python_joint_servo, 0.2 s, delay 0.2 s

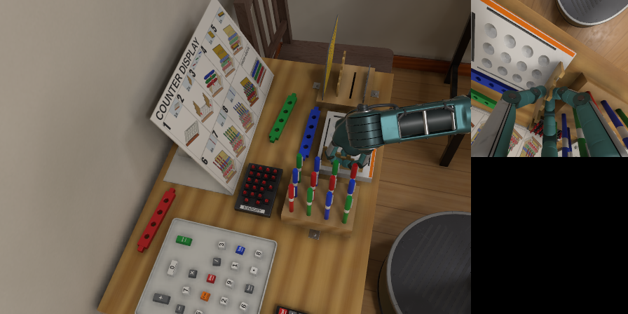R joints -42 14 70 -42 -92 -66, 422 188 67, 15 2 -99, -38 93 -4, 5, tips 0 -15 153, 7 4 151, -8 4 152. Torso joints 802. Base. Camera 178 734 936, 43 -38 -82, -77 -63 -11
arm.servo_j([-0.726, 0.247, 1.219, -0.737, -1.608, -1.153])
arm.gripper.move(0.005)
arm.move_thumb(0.000, -0.015, 0.153)
arm.move_index(0.007, 0.004, 0.151)
arm.move_middle(-0.008, 0.004, 0.152)
torso.move(0.802)
base.move(0.000, 0.000, 0.000)

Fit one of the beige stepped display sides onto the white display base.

arm.servo_j([-0.719, 0.214, 1.428, -0.749, -1.734, -1.278])
arm.gripper.move(0.024)
arm.move_thumb(0.000, -0.022, 0.152)
arm.move_index(0.017, 0.010, 0.151)
arm.move_middle(-0.017, 0.010, 0.152)
